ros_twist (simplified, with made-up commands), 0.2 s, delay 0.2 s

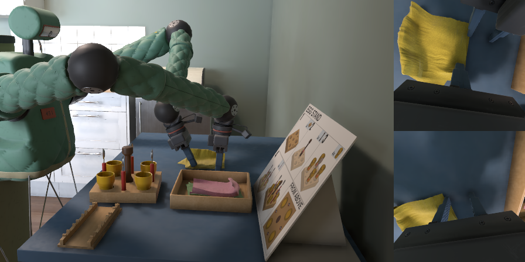R 805 -53 14, -7 -3 -100, 11 -99 3, 44. L 711 -29 17, 45 5 -89, 12 -99 0, 0. Base. Camera 994 -1276 419, -21 95 -22, 98 22 2

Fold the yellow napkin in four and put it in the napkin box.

right_twist: {linear: {x: 0.000, y: 0.000, z: 0.000}, angular: {x: 0.00, y: 0.00, z: 0.00}}
right_gripper: {position: 0.044}
left_twist: {linear: {x: -0.002, y: -0.001, z: 0.005}, angular: {x: 0.00, y: 0.00, z: 0.00}}
left_gripper: {position: 0.000}
cmd_vel: {linear: {x: 0.000, y: 0.000}, angular: {z: 0.00}}
